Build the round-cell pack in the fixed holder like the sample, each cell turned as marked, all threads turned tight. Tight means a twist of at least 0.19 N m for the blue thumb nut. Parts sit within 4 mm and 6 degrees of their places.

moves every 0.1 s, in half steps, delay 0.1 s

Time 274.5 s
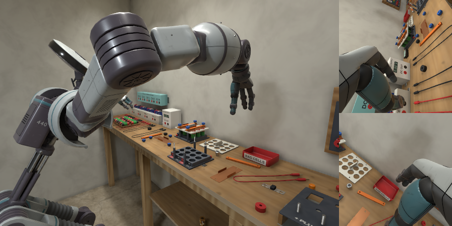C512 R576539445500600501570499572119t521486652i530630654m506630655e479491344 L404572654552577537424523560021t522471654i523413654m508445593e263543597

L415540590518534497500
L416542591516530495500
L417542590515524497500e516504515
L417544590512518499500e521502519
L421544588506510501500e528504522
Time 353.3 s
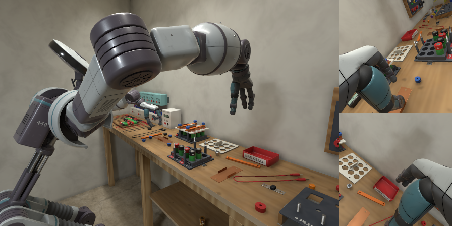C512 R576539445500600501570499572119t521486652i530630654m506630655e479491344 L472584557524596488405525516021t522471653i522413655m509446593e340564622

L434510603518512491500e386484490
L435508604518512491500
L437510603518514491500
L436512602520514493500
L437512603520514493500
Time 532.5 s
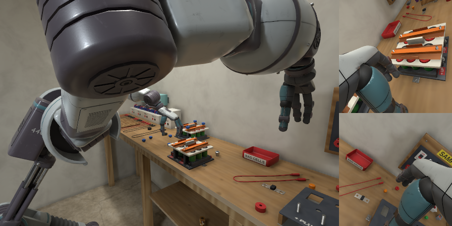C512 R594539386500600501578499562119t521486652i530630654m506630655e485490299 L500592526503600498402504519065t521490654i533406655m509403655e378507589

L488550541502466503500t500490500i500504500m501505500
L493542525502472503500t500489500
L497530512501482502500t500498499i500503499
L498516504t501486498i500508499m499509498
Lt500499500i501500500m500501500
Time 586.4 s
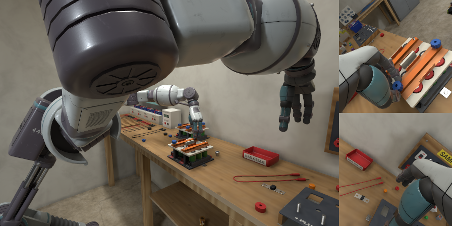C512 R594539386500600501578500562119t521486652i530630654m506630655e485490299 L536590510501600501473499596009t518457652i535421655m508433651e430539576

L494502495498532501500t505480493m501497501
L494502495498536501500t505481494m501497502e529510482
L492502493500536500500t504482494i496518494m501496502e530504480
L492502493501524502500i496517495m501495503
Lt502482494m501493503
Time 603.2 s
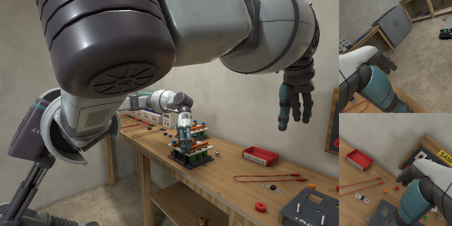C512 R594538387500600501578499562119t521486652i530630654m506630655e485490299 L516587457502598482492518598110t532507654i534376655m509376655e439548570

L529500469t490501499
L512500459t492495501
L488500459t495491502e513488491
L468500469t500489503
L457498489t505489504
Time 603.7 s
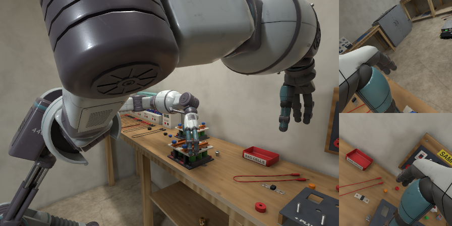C512 R594539386500600501578500562119t521486652i530630654m506630655e485490299 L522587451501598482493518598119t514517650i534376655m509376655e445548565

L455500510t512493503
L468502531t514500502
L488502544t513506500
L512502543t508512499e482500513
L532504534t502515497
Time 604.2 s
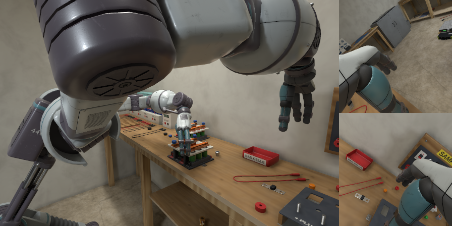C512 R594539386500600501578499562119t521486652i530630654m506630655e485490299 L514587454502598482493518598101t528497656i534376655m509376655e439548570

L541502509t496512497
L541502488t493508498
L528500470t491503499
L511500457t491495501
L488500447t492489503e521488482
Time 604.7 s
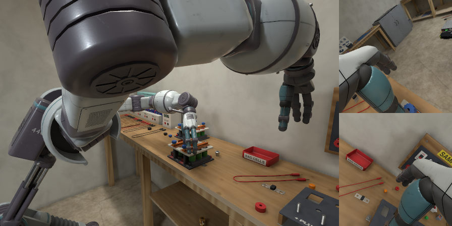C512 R594539387500600501578500562119t521486652i530630654m506630655e485490299 L522587455501598482492518598119t526521650i534376655m509376655e443549566

L468500446500500500500t498485504e510484493
L447498475t505486504
L439500515t507491503
L458498551t504499501
L485502568t502502500e453506537
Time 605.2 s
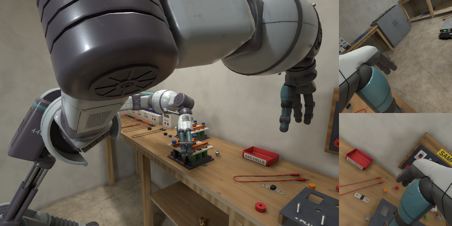C512 R594539386500600501578499562119t521486652i530630654m506630655e485490298 L512587449502598483493517598108t520505654i534376655m509376655e439548569

L522502561e477504517
L545502544t500502500e500504500
L537500523e508502494
L515500507e505502496
hold
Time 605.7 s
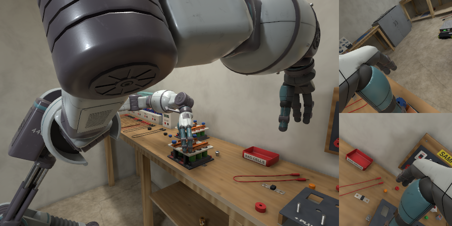C512 R594539386500600501578500562119t521486652i530630654m506630655e485490299 L518587461501598482492518598111t521508653i534376655m509376655e437549571

hold
hold
hold
Le500484500
Le496454505
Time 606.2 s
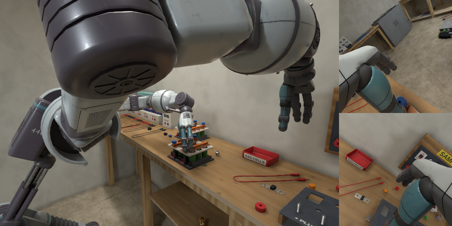C512 R594539386500600501578500562119t521486652i530630654m506630655e485490299 L517587461501598482492518598111t521508654i534376655m509376655e437547571

Le498430501
Le499428498
Le498430497
Le500434493
Re498496501 Le498432491
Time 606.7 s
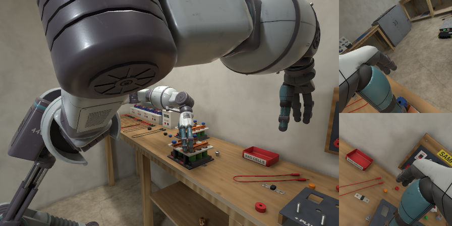C512 R594539386500600501578500562119t521486652i530630654m506630655e485490299 L517587461501598482492518598111t521508654i534376655m509376655e437529571

Le499434488
L498502501e501436484
Le500434483
L500500500e501450484
hold
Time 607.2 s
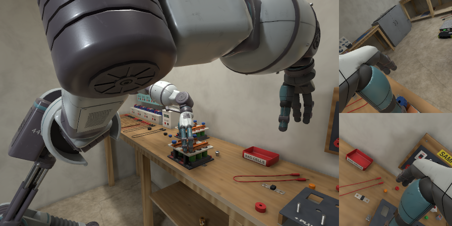C512 R594539386500600501578500562119t521486652i530630654m506630655e485490299 L517587461501598482492518598111t521508654i534376655m509376655e437512567

hold
hold
hold
hold
L500492500
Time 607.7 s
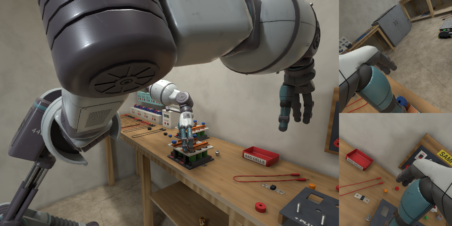C512 R594539386500600501578500562119t521486652i530630654m506630655e485490299 L517587461501598482492518598111t521508654i534376655m509376655e437512567

L500482503m500501500e495506506
L499470518t500497500i500504500m500505500e484522519
L494462539t500493500i500507500m500508500e470542534
L488462571t500490500i500509500m500510500e453544544
L484464596t500491499i500509499m500511499e440522544
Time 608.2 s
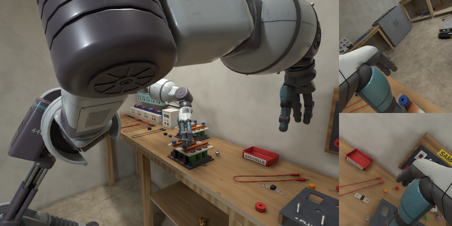C512 R594539386500600501578499562119t521486652i530630654m506630655e485490299 L516579469502598482492518598097t521501654i534383655m509384655e431519573

L482468610t500491500i500509500m500511500e438512541
Re502500499 L482470615503504500500t500491500i500509500m500511500e437506536
L482474617504508499500t500490500i500510500m500511500e444500529
L480482619504512502500t500491500i500510500m500511500e451502524
L483476619506514501500t500491500i500510500m500511500e459496518
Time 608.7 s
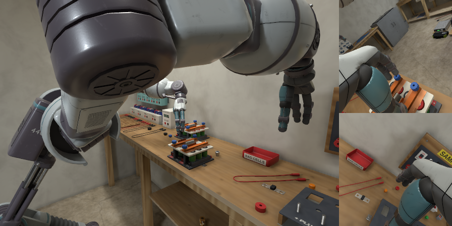C512 R594539386500600501578499562119t521486652i530630654m506630655e485490299 L511572500502599484497516599066t521487654i534399655m509401654e414521583

L483484619507516500500t500491500i500510500m500511500e468500514
L481490620507516500500t500491500i500511500m500505500e475502511
L481492620508516501500t500491500i500506500m500504500e479498508
L481498620508516501500t500499500e480498507
L483506619507518500500t501487497i499508498m500508498e486502505
